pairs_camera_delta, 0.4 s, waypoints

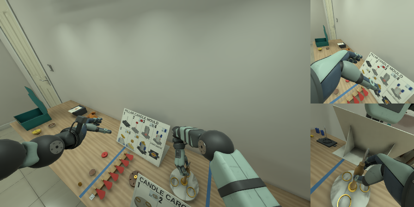R 170 358 554, 46 86 21, -50 45 -74, 19, tips 13 23 104, 20 54 105, 6 55 105, -8 34 53. L -217 94 439, 60 17 78, 70 37 -61, 81, tips 13 10 103, 18 -89 104, 3 -89 105, -11 -90 102. Base. Camera 746, 0 -86 -51

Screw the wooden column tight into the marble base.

R: position x=+0 y=-1 z=+2 rotation rx=+0.3 ry=+19.4 rz=+11.4 grip=-15 thumb thumb_x=+2 thumb_y=+21 thumb_z=-7 index index_x=-1 index_y=-12 index_z=-4 middle middle_x=-1 middle_y=-10 middle_z=-4 ring ring_x=+0 ring_y=+0 ring_z=-2 | L: position x=+0 y=+0 z=+0 rotation rx=+0.0 ry=+0.0 rz=+0.0 | base forward=+0 left=+0 turn_left=+0.0
